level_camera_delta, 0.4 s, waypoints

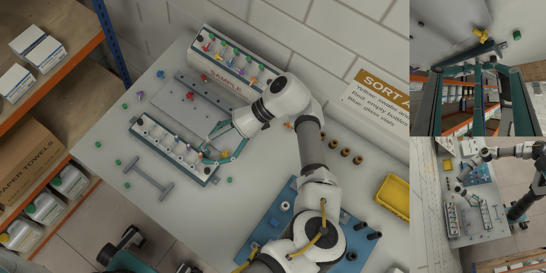R -6 945 338, -70 66 -28, -2 -41 -91, 25, tips 0 -19 199, 16 10 199, 16 -9 182. Base. Camera 1006, 0 92 38, 100 0 0

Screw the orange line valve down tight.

R500494500500500499504t500498501i503501500m500500500 B500500500
